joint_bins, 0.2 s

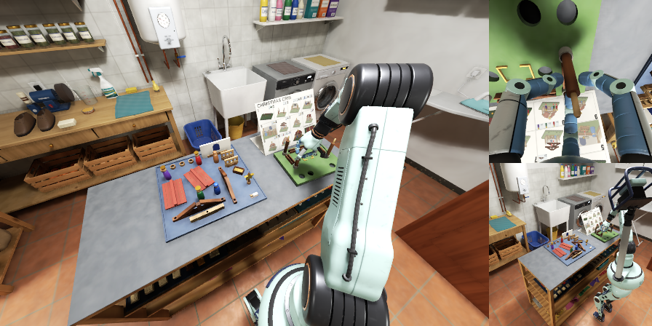R joints 46 32 94 27 47 -117, 421 -357 117, 24 11 -96, 57 79 23, 23, tips 0 -19 146, 18 10 146, -16 10 146. Torso joints 292. Base. Camera 41 171 684, 60 -33 -73, -48 -87 0

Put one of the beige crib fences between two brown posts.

128 126 127 127 130 129 45 128 128 128 128 128 129 127 128 128 128 128 128 128
